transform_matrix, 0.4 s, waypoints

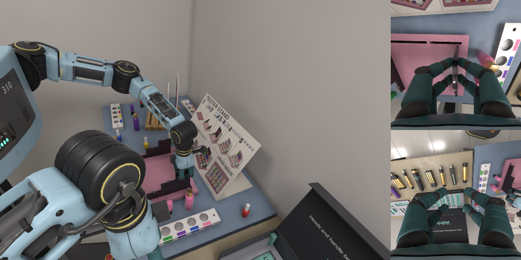R 453 -271 376, 15 3 -99, -20 98 0, 29, tips 19 -23 131, 19 23 131, -19 23 131, -19 -23 131. L 541 113 120, 3 7 -100, 30 -95 -6, 2, tips 19 8 130, 19 -9 130, -19 -9 130, -19 8 131. Base. Camera 491 -436 767, 12 78 -61, 99 -9 7
right matrix: -0.969 -0.198 0.147 0.453 -0.195 0.980 0.033 -0.271 -0.150 0.003 -0.989 0.376; gripper: 0.029; thumb: 0.019 -0.023 0.131; index: 0.019 0.023 0.131; middle: -0.019 0.023 0.131; ring: -0.019 -0.023 0.131
left matrix: 0.953 0.301 0.027 0.541 0.299 -0.952 0.069 0.113 0.046 -0.058 -0.997 0.120; gripper: 0.002; thumb: 0.019 0.008 0.130; index: 0.019 -0.009 0.130; middle: -0.019 -0.009 0.130; ring: -0.019 0.008 0.131
base: 0.000 0.000 0.000

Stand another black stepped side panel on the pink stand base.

right matrix: -0.969 -0.198 0.147 0.453 -0.195 0.980 0.033 -0.271 -0.150 0.004 -0.989 0.376; thumb: 0.019 -0.022 0.131
left matrix: 0.954 0.299 0.012 0.530 0.298 -0.952 0.064 0.108 0.030 -0.058 -0.998 0.120; gripper: 0.000; thumb: 0.019 -0.010 0.121; index: 0.019 0.020 0.112; middle: -0.019 0.020 0.110; ring: -0.019 -0.022 0.112
